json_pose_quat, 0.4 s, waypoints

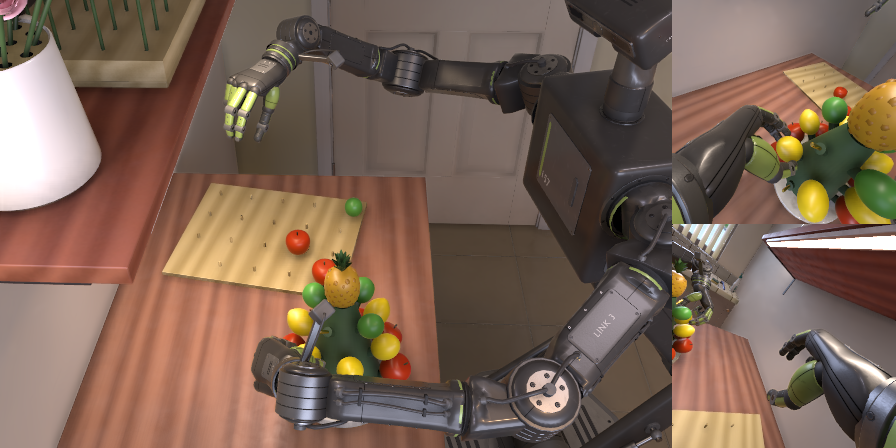R 612 -199 295, 38 43 -82, 53 63 57, 58, tips 15 10 124, 23 83 126, 6 83 126, -10 41 66, -22 39 59. L 572 183 128, -46 -48 -74, -79 61 10, 37, tips 14 -19 124, 24 -72 126, 5 -70 124, -10 -43 56, -22 -42 51. Base. Camera 623 878 1015, -11 -74 -66, -99 17 -2
{"right": {"position": [0.612, -0.199, 0.295], "rotation": [0.107, 0.330, 0.895, 0.280], "gripper": 0.058, "thumb": [0.015, 0.010, 0.124], "index": [0.023, 0.083, 0.126], "middle": [0.006, 0.083, 0.126], "ring": [-0.010, 0.041, 0.066], "little": [-0.022, 0.039, 0.059]}, "left": {"position": [0.572, 0.183, 0.128], "rotation": [0.340, 0.426, -0.831, 0.117], "gripper": 0.037, "thumb": [0.014, -0.019, 0.124], "index": [0.024, -0.072, 0.126], "middle": [0.005, -0.070, 0.124], "ring": [-0.010, -0.043, 0.056], "little": [-0.022, -0.042, 0.051]}, "base": [0.000, 0.000, 0.000]}

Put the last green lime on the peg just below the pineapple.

{"right": {"position": [0.613, -0.200, 0.295], "rotation": [0.106, 0.330, 0.895, 0.280], "gripper": 0.059, "index": [0.023, 0.084, 0.126], "middle": [0.006, 0.084, 0.126], "ring": [-0.010, 0.041, 0.065], "little": [-0.021, 0.039, 0.059]}, "left": {"position": [0.589, 0.190, 0.149], "rotation": [0.336, 0.429, -0.829, 0.122], "gripper": 0.054, "thumb": [0.015, -0.012, 0.124], "index": [0.024, -0.082, 0.126], "middle": [0.006, -0.081, 0.126], "ring": [-0.010, -0.040, 0.062], "little": [-0.021, -0.039, 0.055]}}
